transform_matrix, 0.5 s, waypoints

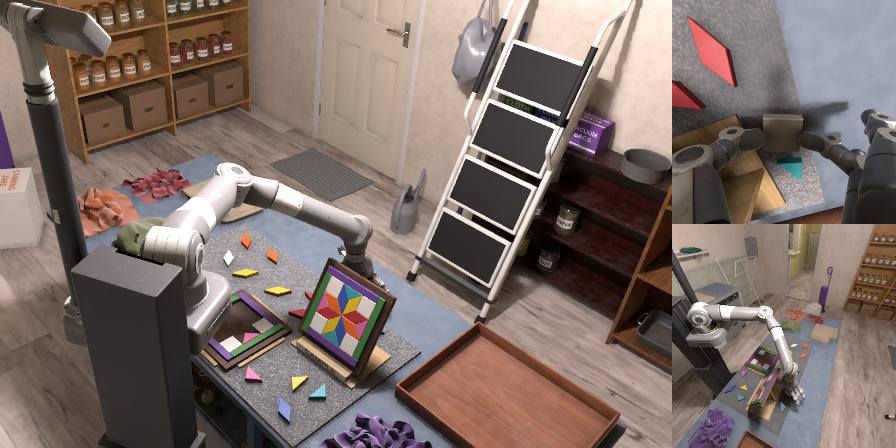R 615 -279 68, 5 -4 -100, 70 -71 6, 41, tips 0 -35 158, 30 106 170, 0 29 160, -30 106 170. Base. Camera -903 -674 1435, 79 25 -57, 34 -94 6
matrix: 0.714 0.699 0.047 0.615 0.700 -0.713 -0.043 -0.279 0.004 0.063 -0.998 0.068; gripper: 0.041; thumb: 0.000 -0.035 0.158; index: 0.030 0.106 0.170; middle: 0.000 0.029 0.160; ring: -0.030 0.106 0.170
base: 0.000 0.000 0.000

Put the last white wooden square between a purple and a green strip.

matrix: 0.523 0.851 0.051 0.617 0.852 -0.522 -0.033 -0.160 -0.001 0.061 -0.998 0.077; gripper: 0.026; thumb: 0.000 -0.034 0.157; middle: 0.000 0.025 0.158
